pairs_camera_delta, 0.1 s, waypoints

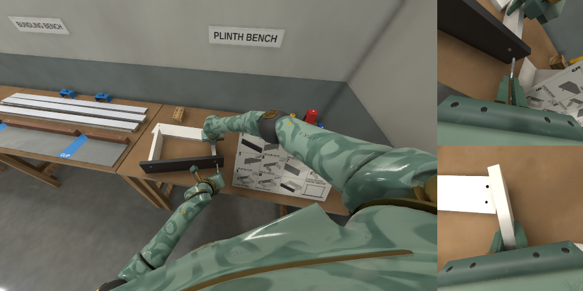R -33 -24 821, -4 28 96, 100 -7 6, 18. L -1 134 668, 32 -18 93, 86 -37 -36, 9. Base. Head -20 51. Camera 674, 0 -63 -78

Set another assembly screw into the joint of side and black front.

R: position x=+0 y=+1 z=+0 rotation rx=-0.8 ry=+0.0 rz=+0.1 grip=-18 | L: position x=-5 y=-2 z=+6 rotation rx=-0.1 ry=+0.2 rz=-0.7 grip=-9 | base forward=+0 left=+0 turn_left=+0.0 | head pan=+0.5 tilt=-0.1
